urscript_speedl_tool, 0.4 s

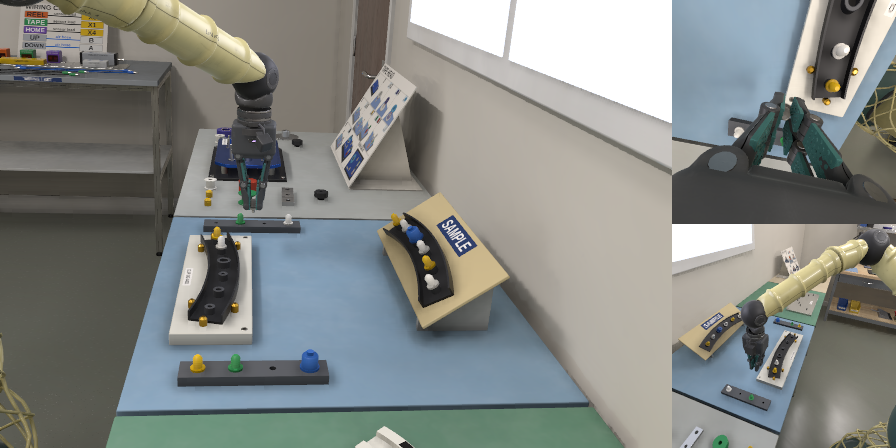R -133 428 1280, 1 100 0, -100 1 -7, 10. Camera 1391, 2 35 94, 100 -6 0

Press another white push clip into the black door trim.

speedl(in_tool([0.236, 0.046, 0.001, 0.00, 0.00, 0.00]), a=5)
rq_move(239)
